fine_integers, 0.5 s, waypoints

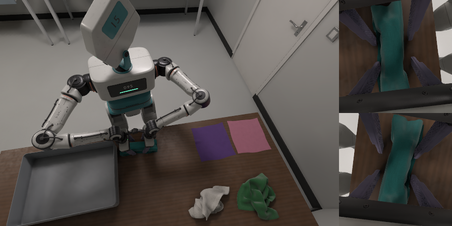R 339 -68 820, 3 24 -97, 99 -16 -1, 84. L 350 3 820, -4 -24 -97, -99 16 0, 83. Base. Camera 745 -37 1888, -46 23 -86, 35 93 6
33948,-6802,82001,-22597,-19231,-2718,8390,35026,260,82020,19065,-22413,2368,8348,0,0,0

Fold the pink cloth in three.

33981,-6812,85908,-22602,-19228,-2741,8790,35069,351,86000,19064,-22390,2329,8846,-3,1,0
